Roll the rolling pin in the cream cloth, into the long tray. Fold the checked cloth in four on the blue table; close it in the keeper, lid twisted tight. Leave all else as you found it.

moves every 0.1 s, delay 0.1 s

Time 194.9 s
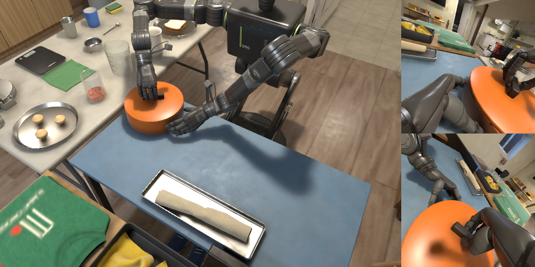C549 R448707479500600499518499402011t516531624i521558626m505557625r488556621l473553609e434662580 L472723464429554544553500585096t514513622i520392623m504394626r487394622l472395602e560635448

hold
Lt502497501i502504502
R502504501501508500500 Lt503497501
R502505501501524500500 Li503504502
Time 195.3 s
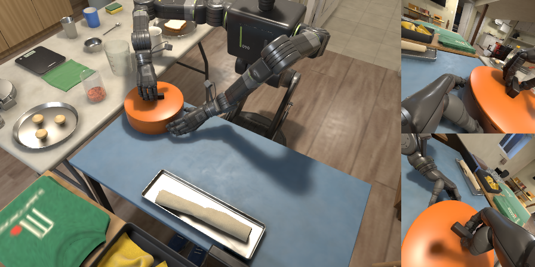C549 R448707479500600499518499402011t516531624i521558626m506557625r488556621l473553609e434662580 L473723464429554544553500585096t514513623i520392623m504394626r487394622l472395602e560635448

R502505501501537500500 Li502505502
R502505501501542500500i498476488r500497499l503496499
R502505501501543500500 Lt503496501i502505502
R502506501500544500500
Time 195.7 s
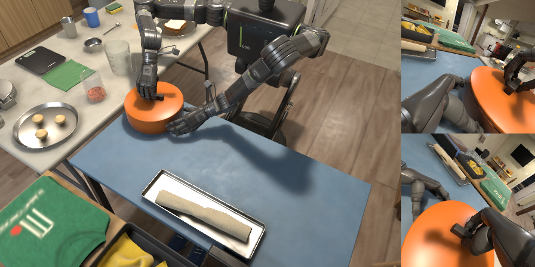C549 R448707479500600500476500403011t514530624i521557626m506557625r487557621l472556610e434661579 L472723463429554544553500585096t515514622i521393624m504394626r487394622l472395602e560635448

R503506502500544500500
R503506502501544500500 Li501506502
R504505501501543500500 Lt502495502
R504506501501544500500t503543478r501496499l502496498 Lt503494502
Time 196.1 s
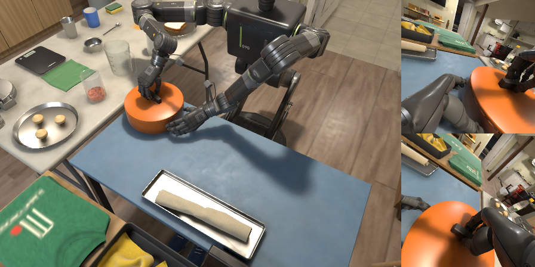C549 R448707479500600499425499434011t513531624i520557626m505557625r487557621l472556610e433662568 L472723464429554544553500585096t515514622i522393624m504394626r487394622l472395602e560635448

R505506501501544499500 Lt503493502i501506502
R505505501501544499500 Lt503492502
R505506500501543499500 Lt503493502
R505506499500544500500t511545476m499488494r501493497l501493498
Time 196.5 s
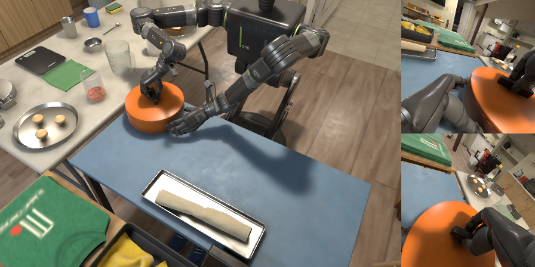C549 R447707479500600500401500487011t510530624i520555625m505557625r487560622l472561610e434664551 L473723464429554545554500584096t514514622i522394624m504394626r487394622l472395602e560635447

R505505499500538500500 Lt505494501i500505502
R505505499499529501500r501492497l500490498
R501498500500497500500r500492497l499490498 L501499500500500500500
Lt507496501
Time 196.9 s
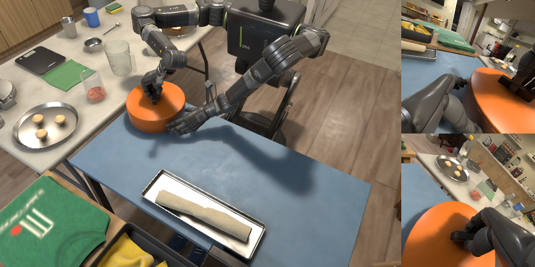C549 R448707480500600501406500535011t505529624i520552624m504558625r488564622l474568611e438655540 L473723463430555546554500584096t512512622i522395625m504394626r487394622l472395602e561635447

Lt507497501i500504501
Rt511546476i499477488m501487494r501495498l501495499 Lt506498501i500502500
Li500501500
Re500516497 Li500499500
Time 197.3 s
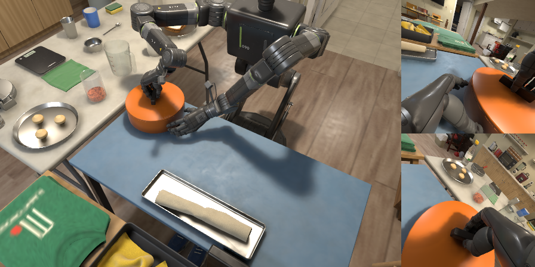C549 R447707480501600501403500523011t509529624i520554625m504558625r487562622l473564610e437654543 L473723463430555545554500584096t515510622i521398625m504394626r487394622l472395602e561635447

Rt510545477l502496499 Li500498500
Li500497499
Lt506498500
Rt509545476r500495499l501497499 Li500499500
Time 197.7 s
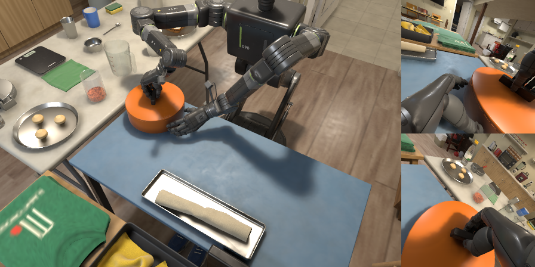C549 R447707480500600501403500524011t508530624i521554625m504558625r488562622l474564610e437658543 L473723463430555546554500584096t515510623i521395625m504394626r487394622l472395602e561635447

Li500499500
hold
Rt509545477i498476487r501494498l501498499
hold
Rt508545477i498476487m501486493l501499499
hold
Rl501500500
Rt507544479i498477488r500495498l501501500
R502499500t503522493i499489495m501493497r500497499
Rt500499500i501500500m500499500r501500500l499499500
Ri500501500m500501500r500501500l499500500 Lt505499501
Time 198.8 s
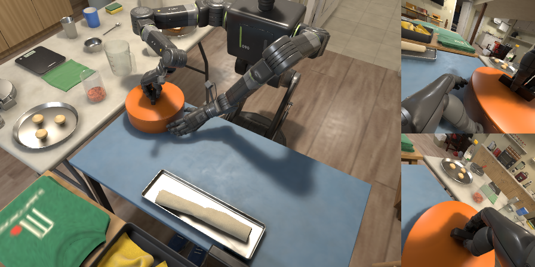C549 R447707479500600501403500525011t508530624i521554625m504558625r487563622l475566609e437658543 L473723463430555546555500584096t516509622i521394624m504394626r487394622l472395602e561635447

Rt500499500i500501500m500501500r500502500l499502500
Rt500499500i500502500m500502500r500502500l500503500
Rt500497500i500503500m500503500r500503500l500504500
Rt503494500i500511500m500509500r500508500l500509500 Lt504498500
